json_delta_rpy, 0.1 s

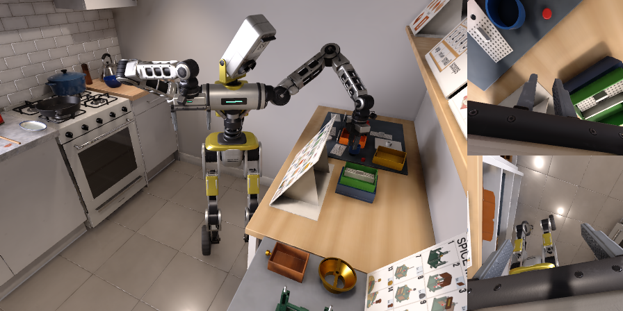R 364 -173 1185, 0 0 -100, 0 -100 0, 110. L 230 547 1002, 1 0 -100, 99 12 1, 26. Base. Camera 1286 -83 1632, -84 6 -53, 7 100 0

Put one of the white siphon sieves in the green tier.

{"left": {"position": {"x": -25.5, "y": 2.6, "z": -4.8}, "rotation": {"roll": 0.0, "pitch": 0.2, "yaw": 8.9}}}
